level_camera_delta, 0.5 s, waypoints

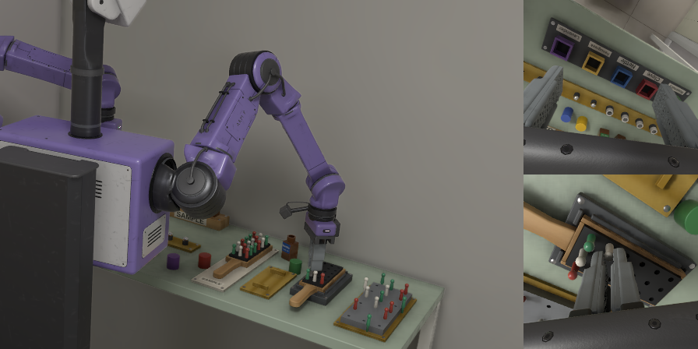R 210 777 1727, 1 100 0, -23 0 97, 9. L -344 615 1835, 0 100 0, -99 0 17, 94. Base. Camera 847, 3 31 95, 99 -10 0

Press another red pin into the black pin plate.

R499499500500500500515 L501500501500500500500 B500500500
